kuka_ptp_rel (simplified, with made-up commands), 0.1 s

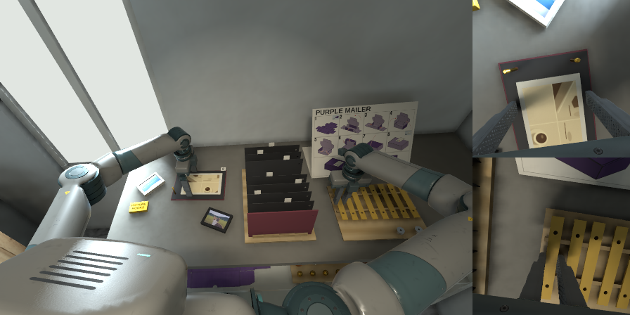R joints 86 76 -106 98 86 -70 29, 513 -557 34, 0 0 -100, -10 -99 0, 20. L joints 80 9 -96 62 84 -79 -45, 717 27 26, 0 1 -100, 99 -17 0, 123. Torso joints 733. Base. Camera 19 -142 907, 67 -3 -74, -12 -99 -6

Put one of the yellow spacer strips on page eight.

R: PTP_REL {A1 1.89, A2 0.09, A3 1.00, A4 0.38, A5 0.88, A6 -2.79, A7 0.30}
R: GRIP(0.0)
L: PTP_REL {A1 1.36, A2 0.52, A3 0.50, A4 1.17, A5 0.89, A6 -1.05, A7 0.18}
